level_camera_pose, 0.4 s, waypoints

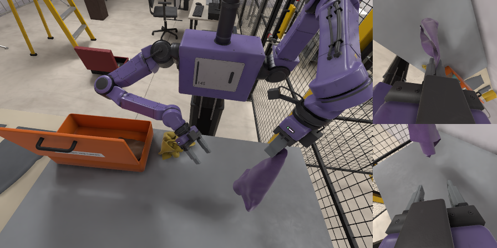R 96 637 339, 63 53 -57, -67 -1 -75, 60. L 252 396 233, -19 98 -8, -82 -20 -54, 6. Base. Camera 1657, 4 78 62, 100 -4 0
R524659335563553443433499425060 L563599308481598492418480446006 B500500500

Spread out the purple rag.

R532654334554544428421497438052 L563599308480598492437481424004
